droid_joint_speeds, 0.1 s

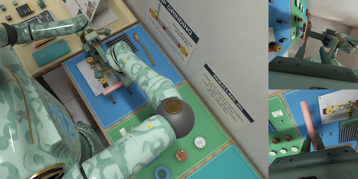R joints 91 1 -115 93 -121 78 73, 388 40 126, 7 0 -100, 0 100 0, 19. L joints 7 32 -19 90 149 -88 19, 362 130 155, 0 -100 0, 0 0 100, 46. Torso joints 405. Base. Camera 189 -283 990, 23 29 -93, 84 -55 3

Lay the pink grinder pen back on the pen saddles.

[-0.36, -0.11, -0.16, -0.38, -0.11, -0.20, -0.06, 1.00, -0.07, 0.39, 0.21, 0.21, 0.35, -0.10, 0.18, 0.55, 0.000, 0.000, 0.000, 0.00]
